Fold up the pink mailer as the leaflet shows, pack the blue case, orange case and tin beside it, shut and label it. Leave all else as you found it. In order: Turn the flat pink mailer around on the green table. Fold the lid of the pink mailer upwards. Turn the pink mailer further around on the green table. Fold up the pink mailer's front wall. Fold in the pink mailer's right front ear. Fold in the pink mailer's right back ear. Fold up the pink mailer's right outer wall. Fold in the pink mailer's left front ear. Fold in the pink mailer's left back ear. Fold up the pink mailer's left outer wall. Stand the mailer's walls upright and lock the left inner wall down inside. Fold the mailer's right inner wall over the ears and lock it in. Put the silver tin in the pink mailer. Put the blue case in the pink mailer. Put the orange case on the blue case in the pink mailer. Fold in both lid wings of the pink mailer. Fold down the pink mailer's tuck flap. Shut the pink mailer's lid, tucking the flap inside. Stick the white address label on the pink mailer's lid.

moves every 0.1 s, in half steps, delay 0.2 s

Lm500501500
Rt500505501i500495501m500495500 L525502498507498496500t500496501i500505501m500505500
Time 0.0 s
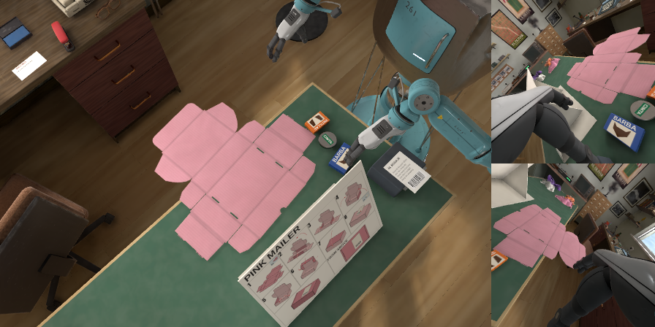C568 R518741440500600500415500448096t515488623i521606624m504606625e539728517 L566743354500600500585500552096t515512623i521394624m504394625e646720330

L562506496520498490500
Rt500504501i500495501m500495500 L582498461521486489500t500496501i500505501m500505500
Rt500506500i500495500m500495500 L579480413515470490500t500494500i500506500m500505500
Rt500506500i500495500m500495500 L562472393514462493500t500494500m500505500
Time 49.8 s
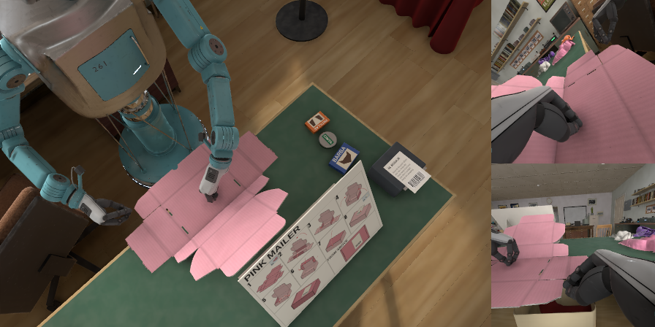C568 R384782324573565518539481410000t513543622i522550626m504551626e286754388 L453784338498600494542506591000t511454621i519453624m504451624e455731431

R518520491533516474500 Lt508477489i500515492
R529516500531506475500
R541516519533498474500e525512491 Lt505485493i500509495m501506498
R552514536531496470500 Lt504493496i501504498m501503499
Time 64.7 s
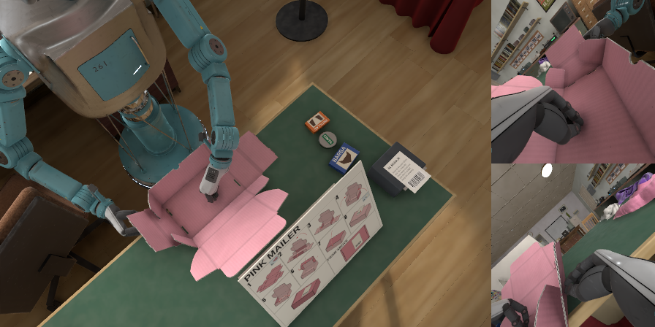C568 R406776316597512519519504402000t514544624i522554625m505551625e297754369 L453784338498600494542506591000t512458621i522453624m503451624e455731431

R528484503491474523500 Li501497501
R534484504493476512500t504523488i499483492m500492496
R544490512492476503500t504526486i498481491m499491495
R552498521490478499500i497482491
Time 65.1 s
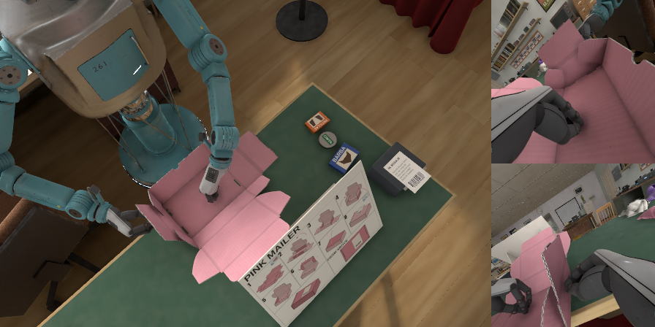C568 R411774317588532536537502407000t515547623i521553625m506549624e296739350 L453784338498600494542506591000t513458621i522453624m503451624e455731431

R554504527490480499500t504523487i495485492 Lt500501500
R544508524492482498500i497485492
R501514494499492496500t505522488
R454522466508504495500t503516492i497489495m501495498
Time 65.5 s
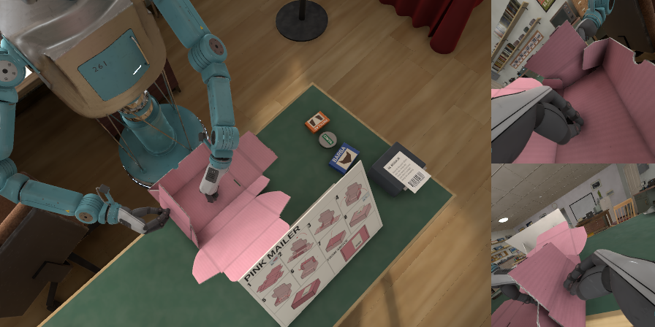C568 R420773321582535546550496414000t514550622i523550624m504548623e304734341 L453784338498600494542506591000t512458621i522453624m503451624e455731431

R423532445514514496500t502508496i500493498m500497500
R420530443516516495500t501500499i501498499m500499500
R447518463509510496500t500494500i500501500m499501501
R480508484503504498500i500502501
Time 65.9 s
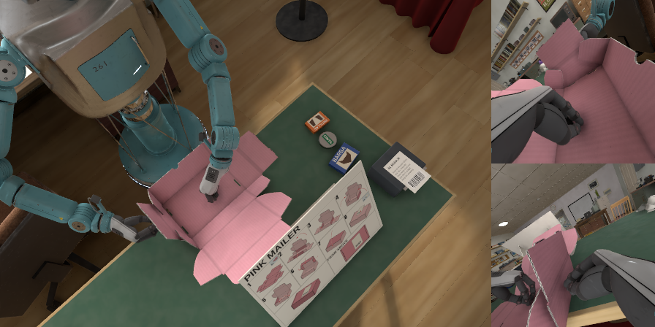C568 R410777314585529545547499412000t514550622i523552625m504549624e303732340 L453784338498600494542506591000t512458621i523453624m503450624e455731431

Rm499502501
Rt499496501 Lm500499501
hold
R485500510498502508500
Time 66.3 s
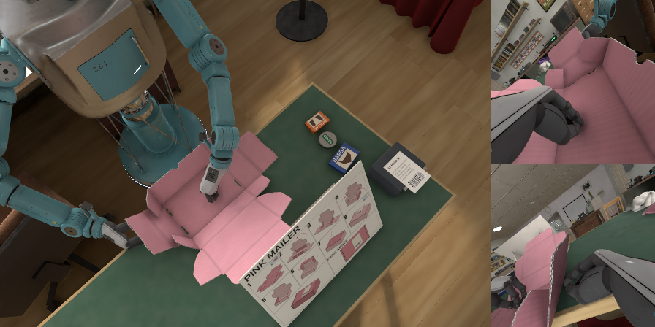C568 R406779311586526543544501410000t515547621i523555626m503548624e300731341 L453784338498600494542507591000t512458621i523452624m503450624e455731431

R455498529494506520500
R429496544490508528500
R422496549486504530500 Lm500499501
R442490543478498524500t499499501
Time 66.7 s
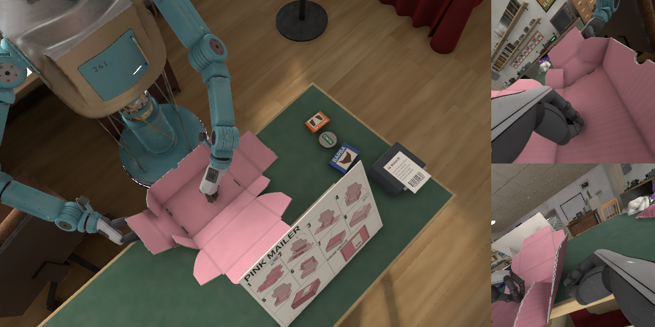C568 R402779313585533541542502409000t514546621i523555626m503549625e294729343 L453784338498600494542507591000t512458621i523453624m503451624e455731431

R472476530468494516500i500499499
R494468520461492509500m501500500
R504466514454494506500i499499499
R507470510451496506500e488530541 Lt500501501
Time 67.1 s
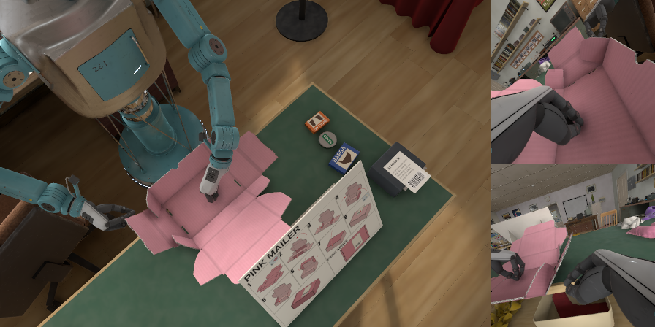C568 R389776322577555532543492410000t514546622i523554626m503550625e280727352 L453784338498600494542507591000t512458621i523453624m504451624e455731431

R505472511449496507500i499498500e492528539
R503472512449496509500
R506470513447498511500
R507464510447498511500t499499500 Lm500500501
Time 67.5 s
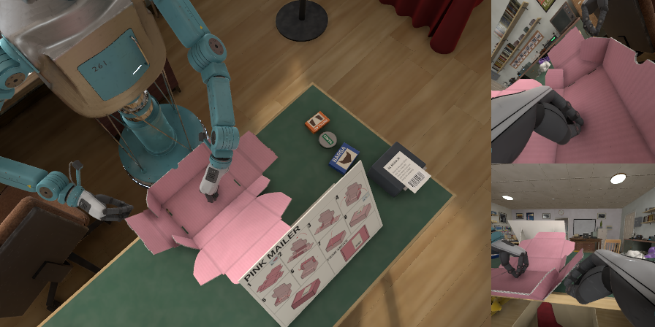C568 R390770324573567512547464420000t514546622i522554626m504550625e277732360 L453784338498600494542506591000t512458622i523453624m504451624e455730431

R507464510451500513500
R508468512455500515500
R512472511459502517500
R517474508465502516500 L502504506
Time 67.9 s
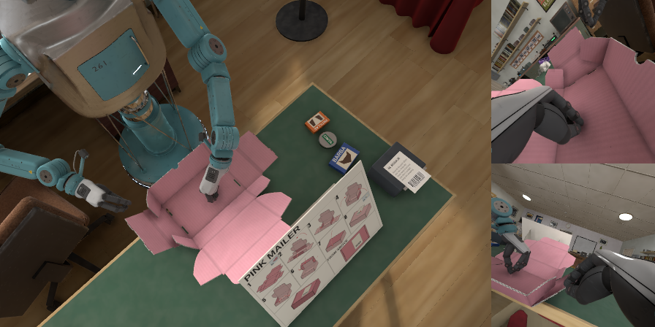C568 R390762326567573486552441438000t514545622i522554626m504550625e276737367 L453784338498600494542506591000t512459622i523453624m504451624e455730431

R522476505470504517500i500498499 L502476506
R533482503478502517500 L499450513501496502500i500499501
R545488504487500516500 L492434529497490507500e542508546
R560494501492498517500 L487438549492482510500t501490496i498508497m500504498e550524573
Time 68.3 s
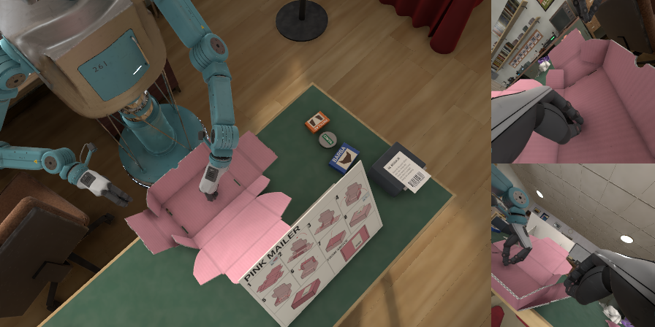C568 R394757326557576467559435452000t514545622i522554626m504550625e279740367 L453781339498600495542505591000t513459622i523450625m503450625e456731432

R574500497496494519500 L485442565488478510500t502479491i497516493m501508496
R587502494498488523500 L486452578485472510500t502477489i497516492m501508495
R594504491501482528500 L492470594486468507500t502487494i501510495m501505497
R599508491503476534500 L496486603486464504500t503495498i505505499m501503499
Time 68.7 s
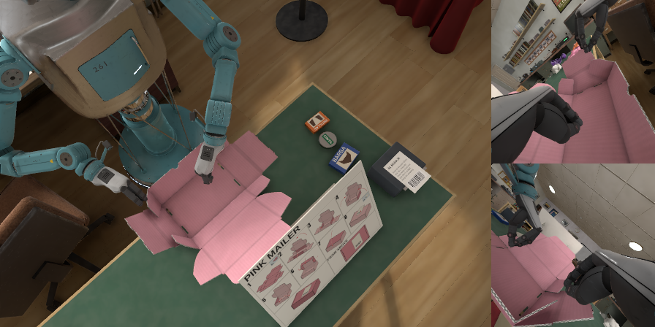C568 R407757326547580464568441457000t514545622i522553626m504550625e293744357 L451768350493599488529514595000t511456621i517451625m503451625e465735445

R601510489502468537500 L498494606487462502500t501504501i502498501m501500500
R596522497505460540500 L498500604488462500500t500505501i499496502
R589542509510454541500i499498499 L498506599487462499500
R581558521513450539500 L495520591490464499500
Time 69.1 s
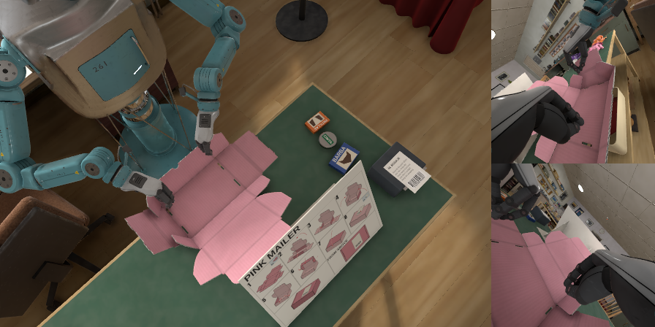C568 R425759324534590471585458469000t514545622i522553626m504550625e316740343 L450765368495597477506523597000t512456621i523453625m503450626e469744470

R572564530517448534500 L491540585496466501500
R560566537520450523500 L491542563497470499500
R550570544520454513500 L495524532492474498500
R534562538516466506500 L498508508488480496500t499500501i500501500
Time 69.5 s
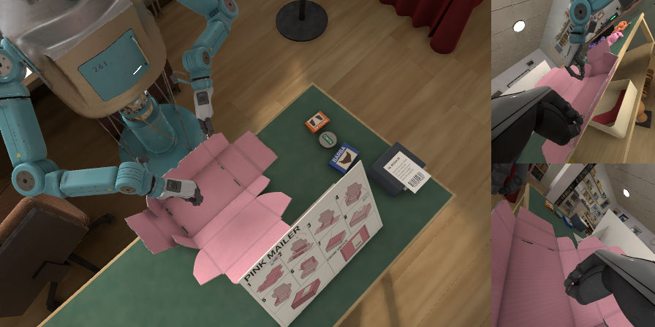C568 R441770329514598488599486499000t514545622i522554625m504550625e339732336 L450769387502595470481530594000t512459621i523450625m503450625e462750492

R515544519509482503500 L498502501490486495500
R502530503 L497500499492490495500i499501500m500501500
R497526499 L497500499493492497500
R500520500 L500502500496496498500t499500500
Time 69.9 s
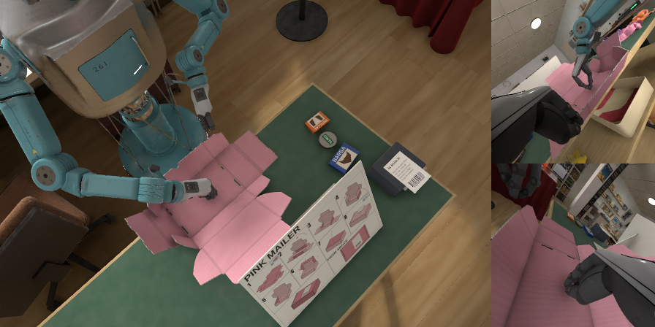C568 R448783336508600502597492522000t514545622i522554625m504550625e351732340 L449772391510593464467537587000t512459622i523451625m503450625e453755499

Li500501499
Ri500499500m499501501 L502502499t499499500
Rt499500500 L499502498500500500500i500501500
Rt501510496i499493497m500499499 Li499501500
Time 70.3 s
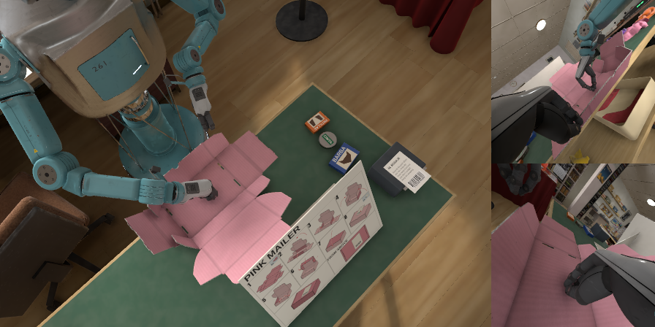C568 R449784336509600502597490522000t514544622i522552625m504548624e352733341 L449772391512592462465540585000t512459622i522451625m503450626e450756500

Rt503521490i499486493m501495497 L502500499
Rt504526487i498483491m501493496 L502504499499498503500i499502499
L504528502495490518500
Rt503519491i496488494 L506556506491482534500
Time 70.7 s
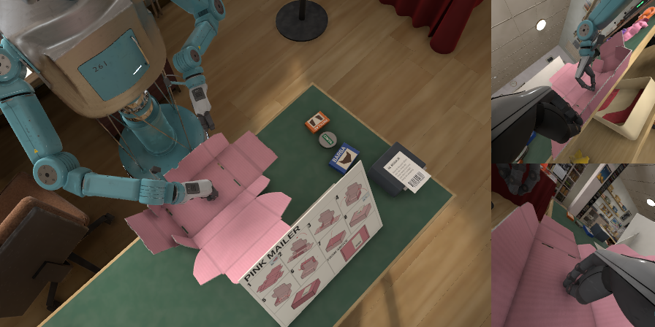C568 R449784336510600502597490522000t515549620i525549623m503548623e352733341 L449772391512592462465540585000t512458622i521451625m503450626e450756500

L507568507490480540500
Ri500486493 L510560505490482535500
L520524487486488523500
R496516498t505510495i502490496m502494498 L530490469482494509500
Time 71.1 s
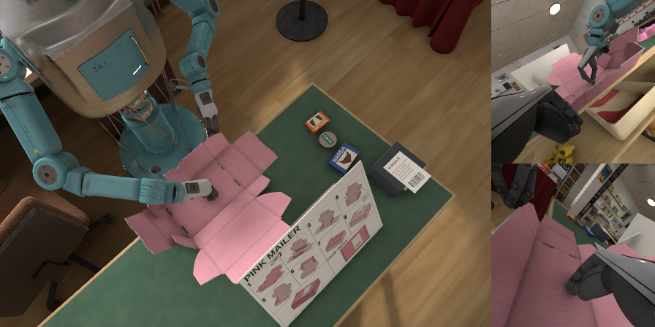C568 R449784336509600502597490522000t511555619i518549623m502549624e352733341 L449783392496590457447534578000t512458622i521451625m503450626e444758504

Rt503502498i501495499m502497500 L531470460483502499500
Rt501495501i500501501m501500501 L532468465488506493500
Rt499490503i499505503m501502502 L534466468497510488500
Rt499491502i500505502 L531468468501514487500
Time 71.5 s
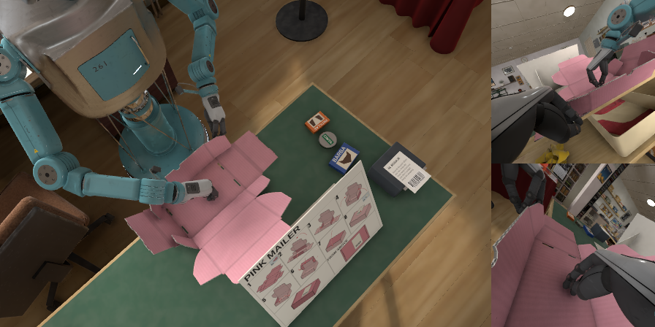C568 R449784336510600502597490522000t514554619i523548624m503548624e352733341 L455781386492584447443539572000t512458622i521451625m503450626e443759502

Rt499492502i501505502 L522474464505516485500
Rt498492502m500501501 L512478464507520486500
Ri502506502 L505482463511522483500
Rt497492501 L502482463512522482500
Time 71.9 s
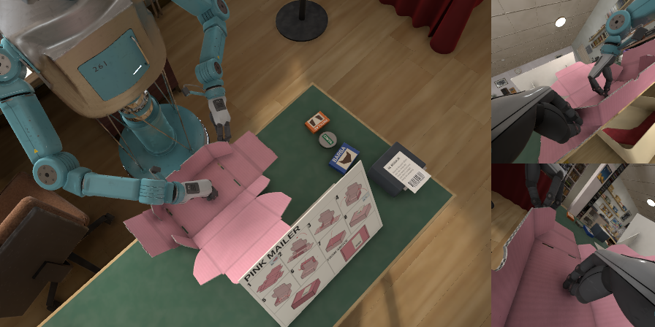C568 R449784336510600502597490522000t514552619i523548624m504548624e352733341 L460775379495586449455544578000t512458622i521451625m503450626e453755496

Ri502507502 L494486466512524482500
Ri503507502 L485486469512526482500
Rt496492502m499503502 L478490474511528483500
Rt496492502i503508503 L473490473509526485500
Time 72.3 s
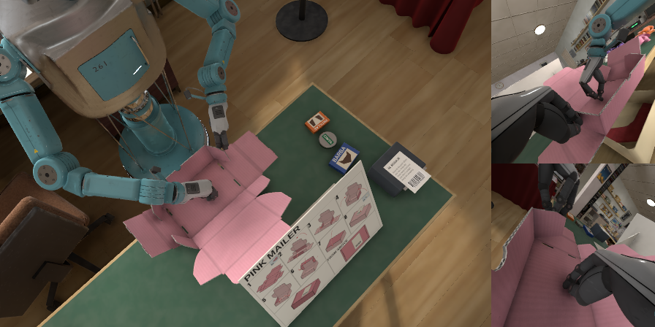C568 R449784336510600502597490522000t514551617i523548624m504547624e352733341 L460771373498590457474541587000t511458622i521451625m503450626e463749487

L459496474508526490500
L453502478506522494500
L483506511506512498500e514484503
L525508546507500500500e523476542
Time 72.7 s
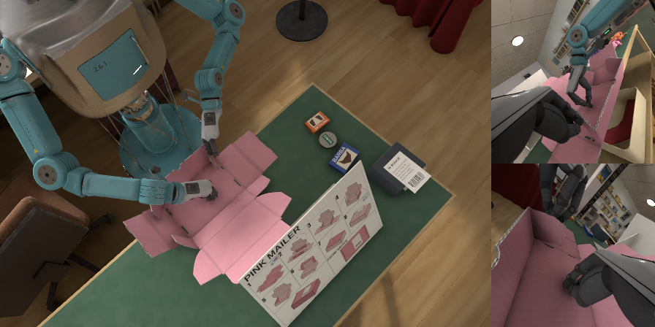C568 R449784336510600502597490522000t514550617i524548624m503547624e352733341 L454770368500593462493538592000t511458622i521451625m503450626e469745479

L551510567508492505500
L551510564505488508500
L533506540503490505500
hold
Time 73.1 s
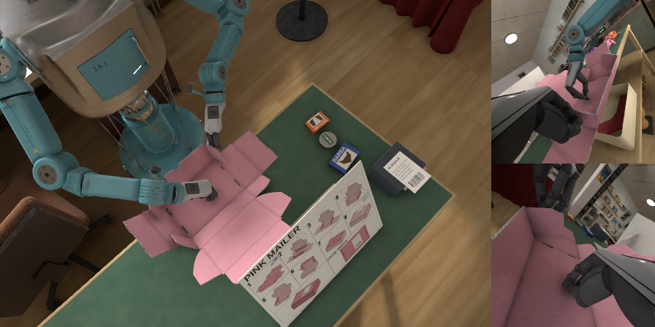C568 R449784336510600502597490522000t514550617i524549625m503547624e352733341 L458772377499594467494533594000t511458622i521451625m503450626e472741485

hold
hold
hold
hold
L503502498
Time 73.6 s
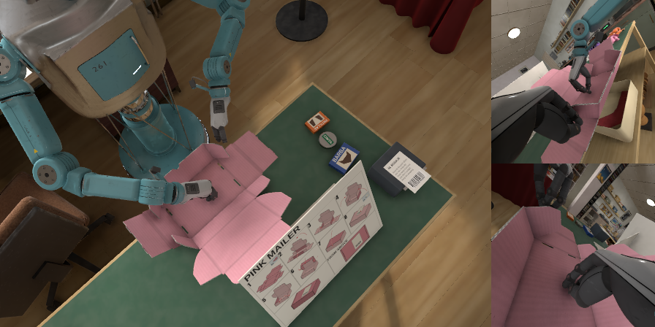C568 R449784336510600502597490522000t514550617i524549625m503547624e352733341 L460772381498595468491532594000t511458622i521451625m503450626e473739490

hold
Rm500503502
L502502499
hold
Rt496493502
L519502497503492508500t500501500i500499500m500499499
L553504494506478520500t499511501i501488502m499487501
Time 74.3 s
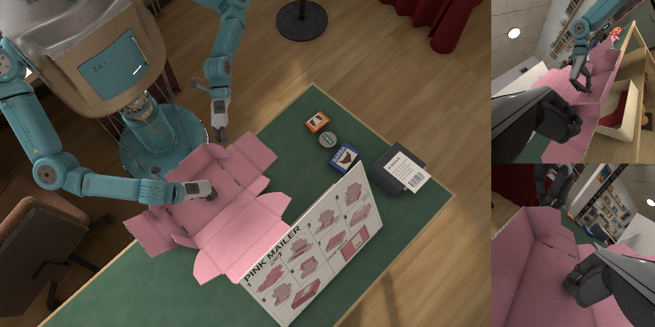C568 R449784336510600502597490522000t514549617i524549625m504547624e352733341 L461772381498595468491532594000t511458622i521451625m503450626e473739490

L572504486506468532500t499521502i501479502m500481501
L568502477505468537500t500523501i500478500m501478500
L563502468502468539500t502515500i499484499
L565502467501468538500t502507500m501492499
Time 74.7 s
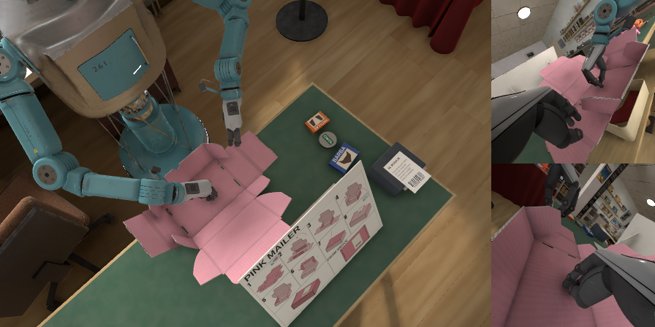C568 R449784336510600502597490522000t514549617i524549625m504547624e352733341 L471773379488595470471525592022t511472624i522436627m503435627e474738489

L569506467500466536500t502502500
L574510466497466535500
L572518460496466534500
L566524455495468529500t501500501
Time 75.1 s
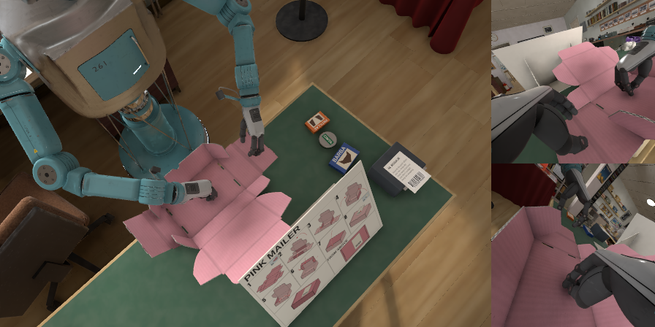C568 R449784336510600502597490522000t514549617i524549625m504547624e352733341 L484773372470589466445513582044t513483624i521424626m504424626e474738481

L560524449493470526500
Ri502508503 L555522450494472523500
L533516440493476522500t501499500
Rt496493502i502508502 L495514427489484519500
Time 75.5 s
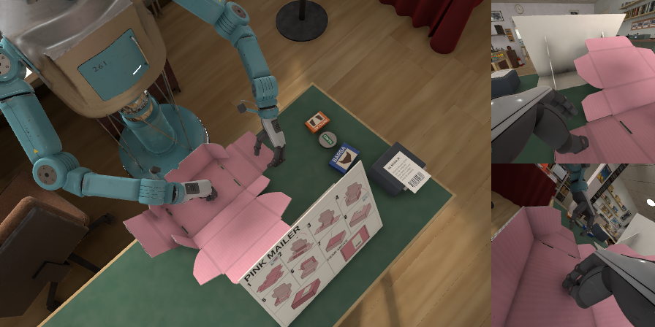C568 R449784336510600502597490522000t514549617i524549625m504547624e352733341 L496777362460579454426502568045t514483625i521424626m504424626e472739470

L467520428489492517500
L462528446495494510500t501500500
L467518479498498508500
L470490510495506508500
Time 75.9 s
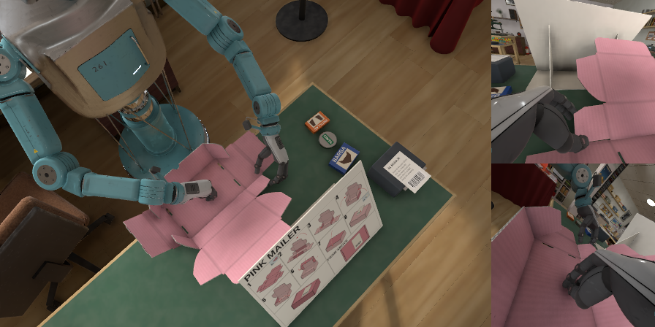C568 R449784336510600502597490522000t514549617i524549625m504546624e352733341 L496780349455571446421495561044t514482624i521424626m504424626e467739456

L475468528493508507500e516510550
L473462532494508506500
L463464527496508505500
L450464518494508506500
